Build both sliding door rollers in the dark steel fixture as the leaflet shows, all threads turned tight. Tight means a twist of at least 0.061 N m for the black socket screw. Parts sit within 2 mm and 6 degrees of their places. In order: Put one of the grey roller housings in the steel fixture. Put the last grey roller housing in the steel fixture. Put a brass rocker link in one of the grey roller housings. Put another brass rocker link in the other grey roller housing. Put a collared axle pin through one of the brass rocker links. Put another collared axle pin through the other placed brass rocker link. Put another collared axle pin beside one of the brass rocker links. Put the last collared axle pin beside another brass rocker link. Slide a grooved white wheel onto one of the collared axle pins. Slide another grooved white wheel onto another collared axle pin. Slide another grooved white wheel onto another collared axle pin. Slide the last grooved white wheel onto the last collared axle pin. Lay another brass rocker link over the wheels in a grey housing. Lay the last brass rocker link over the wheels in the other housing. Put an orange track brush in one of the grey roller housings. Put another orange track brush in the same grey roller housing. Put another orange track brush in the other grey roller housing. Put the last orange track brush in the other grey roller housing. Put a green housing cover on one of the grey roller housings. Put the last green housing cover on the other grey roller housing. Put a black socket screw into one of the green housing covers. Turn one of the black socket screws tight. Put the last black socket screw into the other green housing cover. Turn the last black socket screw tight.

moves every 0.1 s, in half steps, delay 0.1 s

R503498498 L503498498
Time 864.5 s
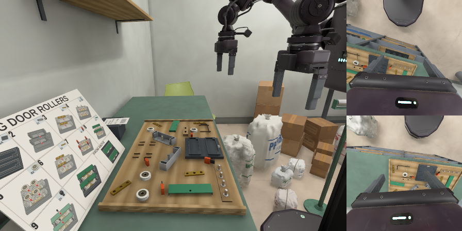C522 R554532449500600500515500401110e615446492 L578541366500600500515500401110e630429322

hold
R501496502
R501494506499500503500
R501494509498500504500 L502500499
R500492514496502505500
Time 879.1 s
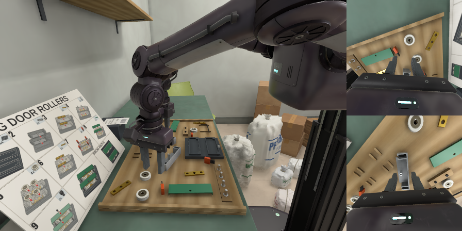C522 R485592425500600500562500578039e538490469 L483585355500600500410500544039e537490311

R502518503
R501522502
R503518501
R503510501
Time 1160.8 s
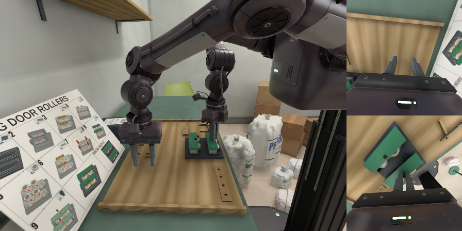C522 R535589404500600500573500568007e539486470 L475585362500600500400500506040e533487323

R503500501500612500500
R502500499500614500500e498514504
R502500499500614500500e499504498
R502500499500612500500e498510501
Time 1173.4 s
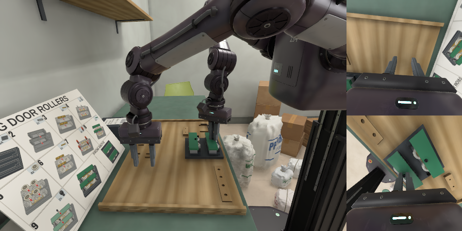C522 R535589404500600500427500568007e542474464 L475585361500600500400500506040e533487323

R503500501500612500500
R503500501500614500500
R503500501500614500500e491530512
R502500499500612500500
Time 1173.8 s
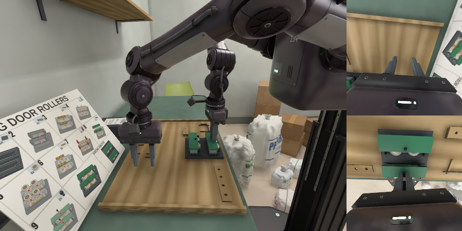C522 R535589404500600500506500600007e540481468 L475585361500600500400500506040e533487323

R502500499500612500500
R502500499500614500500e494532509
R502500499500614500500
R502500499500612500500
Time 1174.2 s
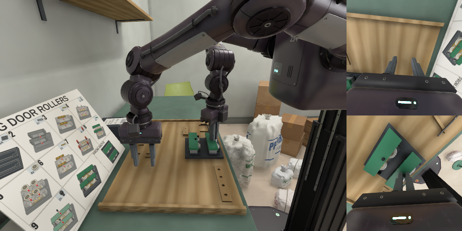C522 R535589404500600500580500560007e538488470 L475585362500600500400500506040e533487323

R502500499500612500500e498514504
R502500499500612500500e500496500
R502500499500612500500e500502500
R502500499498614501500e501498502
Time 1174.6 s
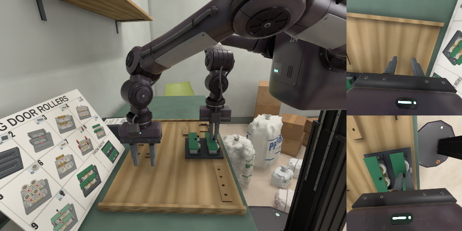C522 R535589404500600501597500477007e538491471 L475585362500600500400500506040e533487323

R502500499498614501500
R502500499500604500510e497518507
R502500499500564500507
R500500500500522500500
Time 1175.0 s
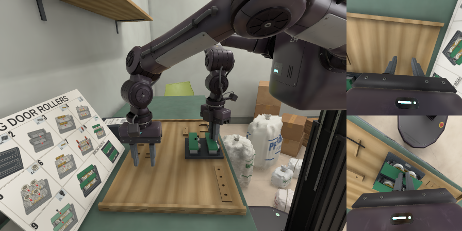C522 R535589404500600500547500412007e538493472 L475585362500600500400500506040e533487323

hold
hold
hold
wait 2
R503498501498454501500
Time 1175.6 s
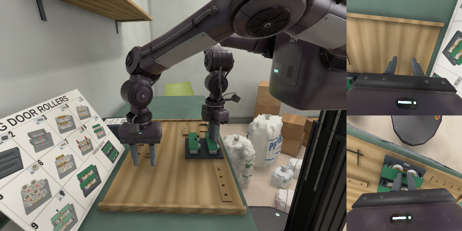C522 R535589404500600500538500408014e537493472 L475585361500600500400500506040e533487323

R503498501498408501500e504478491
R503500501501394502500
R503498501500392500500
R503498501500392500500e505472490
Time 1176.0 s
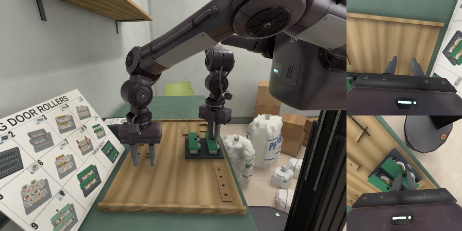C522 R535589404500600500581500442014e538489471 L475585362500600500400500506040e533487323

R501498502500392500500
R503498501500392500500
R501498502500394500500e506472487
R501498502500392500500
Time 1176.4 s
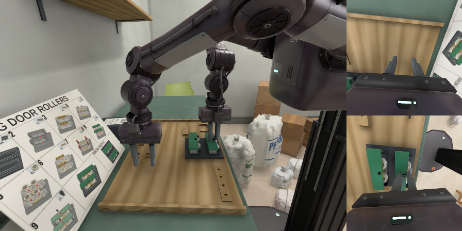C522 R535589404500600500598500521014e539484468 L475585361500600500400500506040e533487323

R503500501498392501500
R503500501498394501500e509472485
R501498502500392500500
R503498501500392500500
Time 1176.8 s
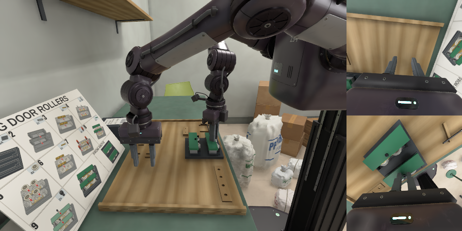C522 R535589404500600500550500586014e541477465 L475585361500600500400500506040e533487323

R503498501500394500500e511472479
R504498502500392500500
R503498501498392501500
R503500501498394501500e514474477
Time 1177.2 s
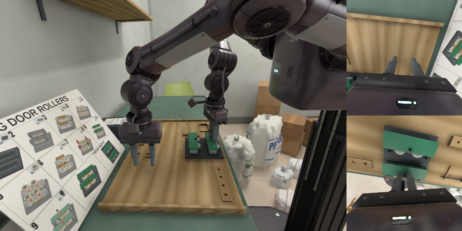C522 R535589404500600501470500595014e544470460 L475585361500600500400500506040e533487323

R501498502500394500500
R501498502500392500500
R503498501500392500500
R503498501500392500500e517476471
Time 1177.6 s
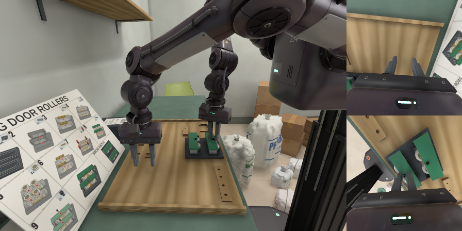C522 R535589404500600500409500542014e547464455 L475585361500600500400500506040e533487323

R501498502500392500500e512486481
R501500502499394498500
R504500502499394498500e498502501
R501498502500392500500e495504503
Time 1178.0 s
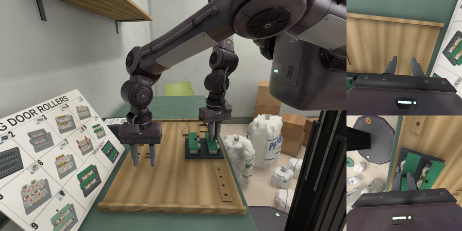C522 R535589404500600500408500461014e550460450 L475585361500600500400500506040e533487323

R501498502500400500486e495504503
R503498501500440500500
R503500501500480500500
hold
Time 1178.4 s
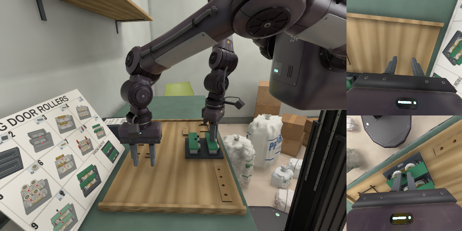C522 R535589404500600500453500412014e550461451 L475585361500600500400500506040e533487323

hold
hold
hold
hold
R503498501498546501500
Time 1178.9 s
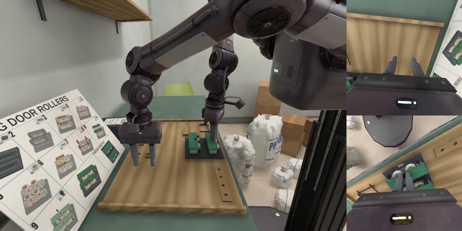C522 R535589404500600501454501411007e550461450 L475585361500600500400500506040e533487323

R503498501498592501500
R501498502500606500500
R501498502500608500500
R502498499500608500500
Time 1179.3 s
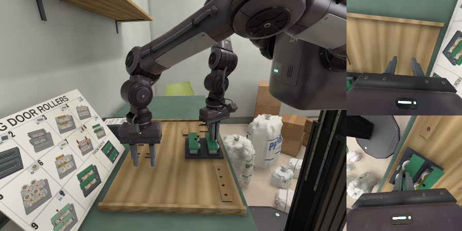C522 R535589404501600500409501459007e547465455 L475585362500600500400500506040e533487323

R503498501501606502500e487526520
R503500501501606502500
R503498501498608501500
R503498501498608501500
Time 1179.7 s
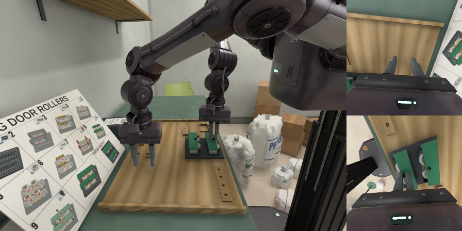C522 R535589404500600500408500539007e543471461 L475585361500600500400500506040e533487323

R501500502500608500500e488528515
R503500501500606500500
R503498501500606500500
R503498501500608500500
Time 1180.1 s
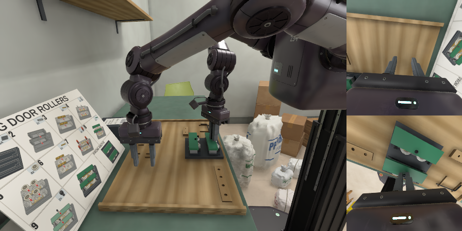C522 R535589404500600500467500594007e541477465 L475585361500600500400500506040e533487323

R501500502500608500500e493526511
R503500501500608500500
R502498499500608500500
R500498500500608500500
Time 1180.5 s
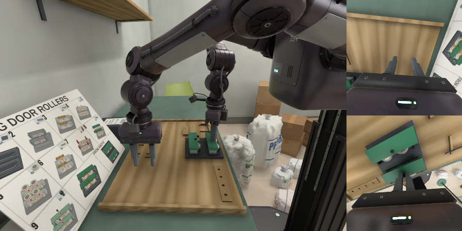C522 R535589404500600500548500588007e539484469 L475585362500600500400500506040e533487323

R502500499500606500500e495524508
R503500501500606500500
R502500499500608500500
R502500499500608500500e499504498
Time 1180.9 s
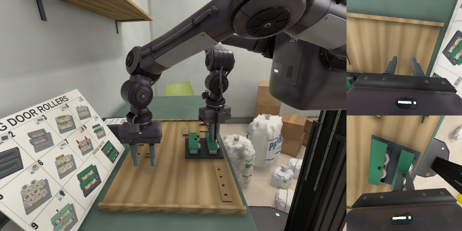C522 R535589404500600500597500524008e538490471 L475585362500600500400500506040e533487323

R503500501500608500500e501496497
R503500501500608500500e499506503
R501500502500608500500e500500500
R501500502500608500500
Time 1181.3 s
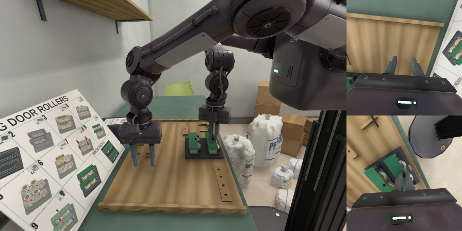C522 R535589404500600500583500444008e538491472 L475585361500600500400500506040e533487323

R501500502500600500510e498520504
R503498501500562500507
hold
hold
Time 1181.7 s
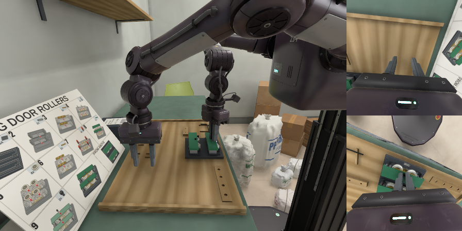C522 R535589404500600500538500408007e537493472 L475585362500600500400500506040e533487323

R503498501500500500500
hold
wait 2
R503480501
R502458503500500500540e508466509
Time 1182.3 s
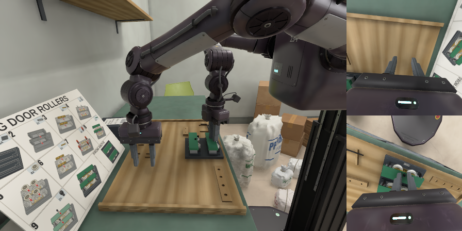C522 R535589404500600500538500408015e537493472 L475585361500600500400500506040e533487323

R498438520500500500540e518446522
R493432542500500500540e531432539
R487450569500500500540e538448561
R482474592500500500540e541480581
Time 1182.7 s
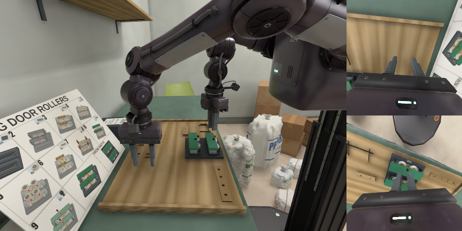C522 R534577408500600500538500408015e542482477 L475585361500600500400500506040e533487323

R479486603500500500540e544496586
R478490605500500500540e548500581
R481488601500500500540e553498573
R481488594500500500533
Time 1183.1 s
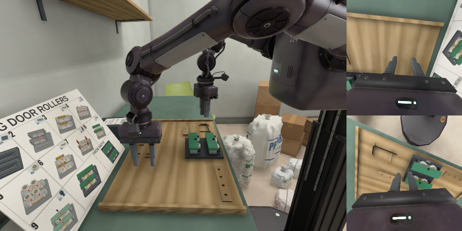C522 R529573430500600500538500408027e552479496 L475585362500600500400500506040e533487323

R486490572
R491494550
R496496524
R499498506
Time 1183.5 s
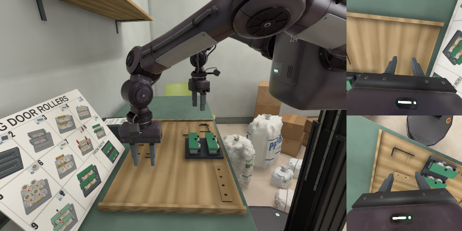C522 R525571447500600499538499408060e562480508 L475585362500600499400500506040e533487323

hold
hold
hold
hold
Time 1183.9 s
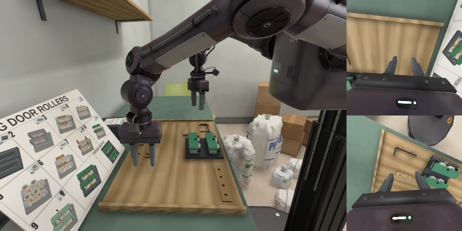C522 R525571448500600500538500408060e562480508 L475585362500600499400500506040e533487323

hold
hold
R502498496
hold
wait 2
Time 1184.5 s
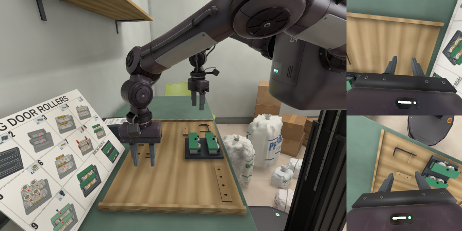C522 R525571447500600500538500408060e562480508 L475585362500600499400500506040e533487323

hold
hold
hold
hold
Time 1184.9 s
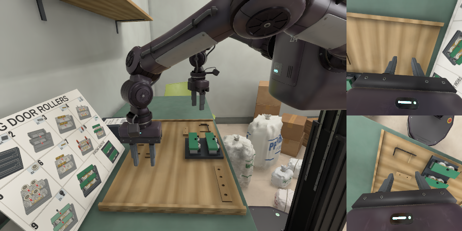C522 R525571447500600500538500408060e562480508 L475585362500600499400500506040e533487323

hold
hold
hold
hold
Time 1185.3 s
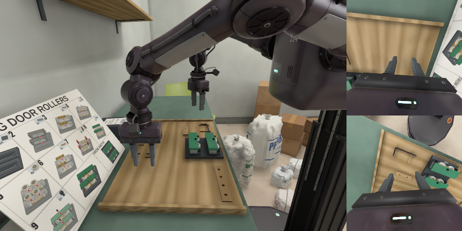C522 R525571447500600500538500408060e562480508 L475585362500600499400500506040e533487323

done
